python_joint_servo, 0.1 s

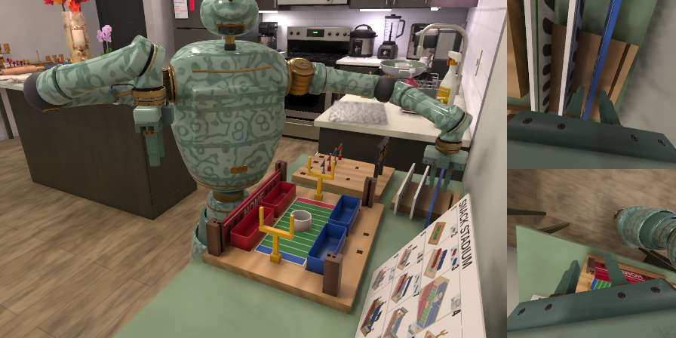R joints 109 59 -79 115 -126 132 115, 432 -272 271, 0 0 -100, -96 26 0, 46. L joints 71 75 -69 79 115 -99 -18, 467 549 71, 0 -1 -100, 78 63 0, 27. Torso joints 283. Base. Camera 1188 -301 566, -86 29 -41, 33 95 0
right.servo_j([1.907, 1.028, -1.379, 2.012, -2.191, 2.308, 2.014])
right.gripper.move(0.046)
left.servo_j([1.244, 1.304, -1.198, 1.372, 2.006, -1.732, -0.309])
left.gripper.move(0.027)
torso.move(0.283)
base.move(0.000, 0.000, 0.000)

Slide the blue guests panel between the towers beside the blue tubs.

left.servo_j([1.238, 1.305, -1.199, 1.371, 2.002, -1.722, -0.315])
